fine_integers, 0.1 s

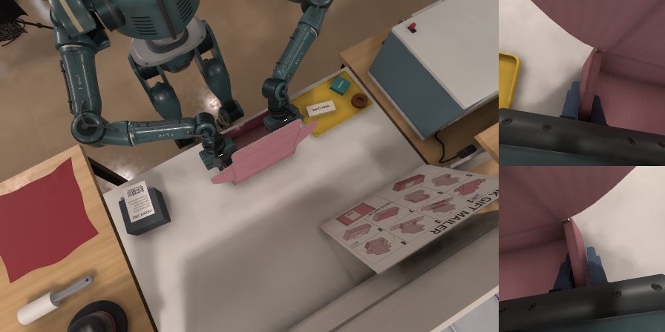R 551 -47 890, 49 1 -87, 0 -100 -1, 18. L 549 183 887, 49 0 -87, 1 -100 1, 10. Base. Camera 845 -88 1826, -29 11 -95, 48 87 -4
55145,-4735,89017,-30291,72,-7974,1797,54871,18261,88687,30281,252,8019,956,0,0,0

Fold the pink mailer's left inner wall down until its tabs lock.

55374,-4701,88866,-30311,70,-7921,1797,54951,18289,86483,30195,247,8170,2456,4,-1,-1
